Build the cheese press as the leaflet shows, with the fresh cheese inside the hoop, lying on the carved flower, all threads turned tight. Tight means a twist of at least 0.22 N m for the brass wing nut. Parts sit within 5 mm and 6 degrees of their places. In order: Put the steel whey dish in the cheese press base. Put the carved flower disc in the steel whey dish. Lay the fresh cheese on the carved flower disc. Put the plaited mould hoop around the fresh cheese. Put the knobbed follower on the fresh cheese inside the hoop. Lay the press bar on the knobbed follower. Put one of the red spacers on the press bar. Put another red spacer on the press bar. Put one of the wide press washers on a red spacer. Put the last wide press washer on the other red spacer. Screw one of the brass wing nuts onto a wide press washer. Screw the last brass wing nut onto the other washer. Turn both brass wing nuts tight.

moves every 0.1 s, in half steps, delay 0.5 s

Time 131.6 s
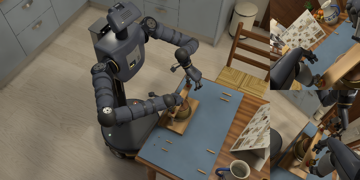C553 R529824465500600500551500586045t511515624i524575625m506575625r490540566l479539559e449760410 L560824500500600500422500563036t513476623i524425626m506424626r490460566l479460559e571815580

R540500482502508499500t501508500 L546500499501486502500t495503500e511464517
R530500466502508499500t498508500 L542500479500486500500t495501500e510474491
R515500458499508498500t495506500 L527500465500486500500t495498499e509484466
R499502454499508498500t494502500 L504500457500486500500t497495499e510482451
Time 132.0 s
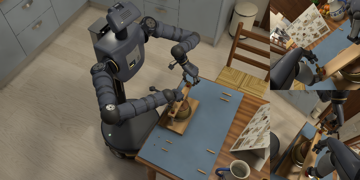C553 R532824471500600500556500583048t516512624i524575625m506575625r490540566l479539559e453758412 L560824508501600500417501555040t520479624i524425626m506424626r490460566l479460559e573810586

R482502460500508500500t494499500 L489500464499486498500t499493499e508480452
R467502472500508500500t495496500 L482498476499486498500t504493500e505484461
R459502489500510500500t496494500 L484490488500490500500t507494500e505480474
R461502508500510500500t498492500 L489472493t509495500e507466483
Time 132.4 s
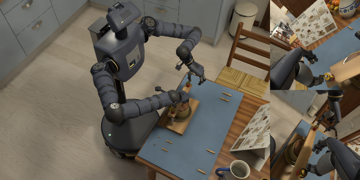C553 R540824466500600500562500579038t520523624i524575625m506575625r490540566l479539559e457758413 L569824506500600500411500545049t514488625i524425626m506424626r490460566l479460559e576802588

R470500517500508500500t501493500 L484466503t511498501e511454497
R484500522500508500500t503494500 L471478523500498500500t509501501e509460508
R491502513500506500500t504496501 L465494538t502503501e505472515
R495504497t506498501 L464504540t498503500e506472521
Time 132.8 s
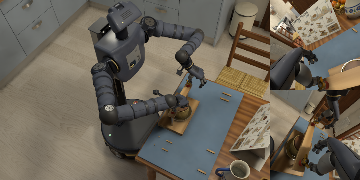C553 R534824461500600500567500574037t512524624i524575625m506575625r490540566l479539559e449758411 L567824501500600500407500536041t507480623i524425626m506424626r490460566l479460559e578798580

R497506489t506501501 L472504531e505478517
Rt503503500 L485502513t498501500e502490506
Rt500503500
hold
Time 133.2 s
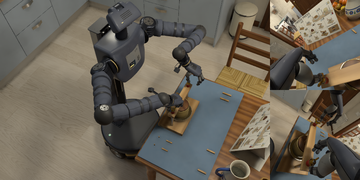C553 R530825464501600500571500570045t511515624i524575625m506575625r490540566l479539559e446756411 L562819505500600500407500535040t518479624i524425626m506424626r490460566l479460559e579790581

hold
hold
R499502496501474502500t500504500i500497500m500496500 L500512500500490500500t500496500i500505500m501505500e500498492
R500502494499448502500t500512500i500489500m500488500 L500526500500480500500t500488500i500513500m501512500e502488487
